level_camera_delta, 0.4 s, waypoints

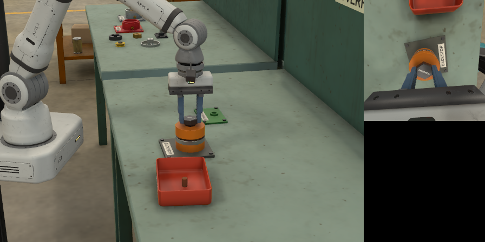R 20 589 1482, 0 100 -1, -100 0 -9, 34. Camera 680, 0 37 93, 100 0 0

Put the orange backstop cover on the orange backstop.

R500501500500604499466
